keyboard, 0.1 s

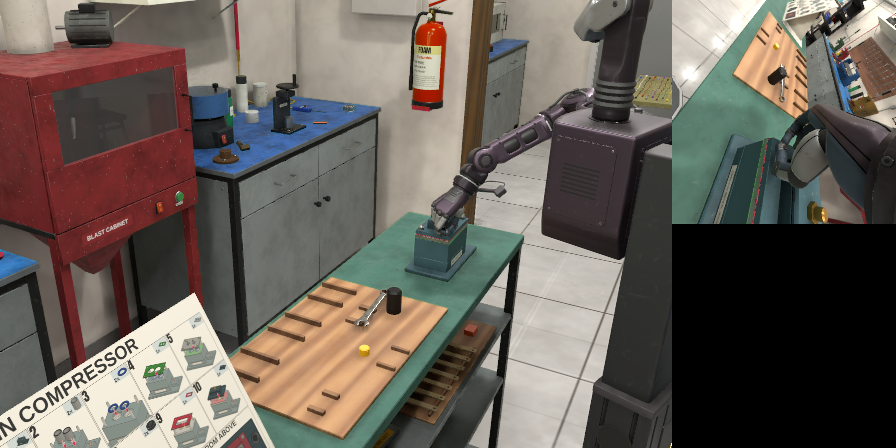R 270 665 1496, -11 98 15, -77 1 -63, 2, tips 14 28 90, 15 49 91, 6 37 57, -8 35 51, -18 33 47. Base. Camera 775, 0 39 92, 100 0 0

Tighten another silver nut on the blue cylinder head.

> e3 x2 thumb 0 1 -1 index 0 -1 -1 middle 0 0 -1
